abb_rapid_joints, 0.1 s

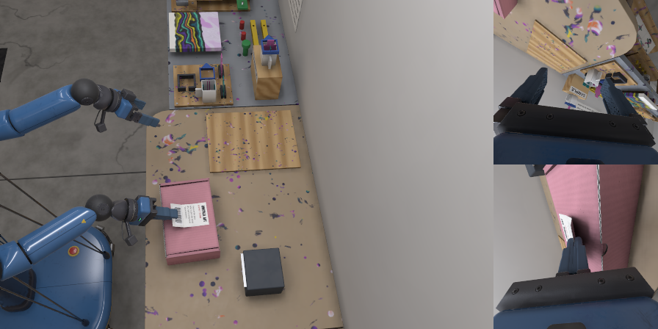R joints -35 -3 86 -48 -38 -31, 544 -12 93, 87 6 -50, -50 -2 -87, 0. L joints 12 -15 123 0 -64 20, 483 302 187, 69 15 -71, -43 87 -24, 94. Torso joints 797. Base. Camera 610 -593 1372, 12 50 -86, 99 -12 7
T_ROB_R: MoveAbsJ [-35.2,-2.7,86.2,-47.8,-37.7,-31.3], vmax, fine, tool0;
T_ROB_R: g_MoveTo 0.3;
T_ROB_L: MoveAbsJ [12.2,-15.1,123.3,0.2,-63.5,19.6], vmax, fine, tool0;
T_ROB_L: g_MoveTo 93.8;
Set_torso [797.0];
Set_base [0.0,0.0,0.0];

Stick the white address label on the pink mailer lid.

T_ROB_R: MoveAbsJ [-35.2,-2.7,86.1,-47.9,-37.7,-31.3], vmax, fine, tool0;
T_ROB_R: g_MoveTo 9.3;
Set_base [0.0,0.1,0.0];
